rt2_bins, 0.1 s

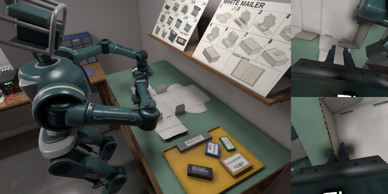R 419 19 17, 1 21 -98, 100 -1 1, 10. L 488 114 105, 0 -2 -100, -100 0 0, 25. Base. Camera 177 -742 703, 27 75 -61, 92 -39 -8

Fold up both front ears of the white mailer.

0 128 128 128 128 128 128 255 147 128 129 128 128 128 114 128 128 128
